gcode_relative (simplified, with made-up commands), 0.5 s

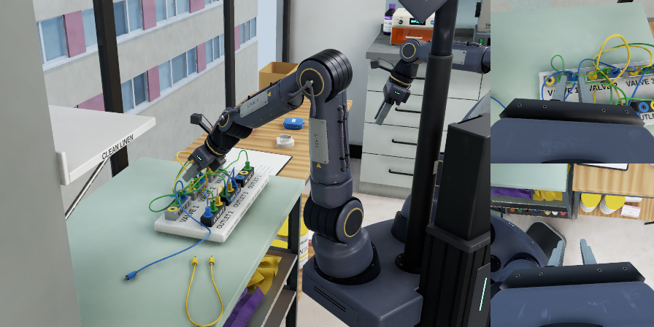R 332 -238 212, 26 26 -93, 71 -71 0, 30. L 456 354 137, 57 30 -77, 42 -91 -4, 21. Base. Camera -786 1046 788, 75 -53 -40, -58 -82 -1

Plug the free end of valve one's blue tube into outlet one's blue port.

T1 G91 G1 X-0.1 Y-0.3 Z0.0
T2 G91 G1 X-37.6 Y15.5 Z47.1 A18.3 B20.3 C-1.7 S22.0
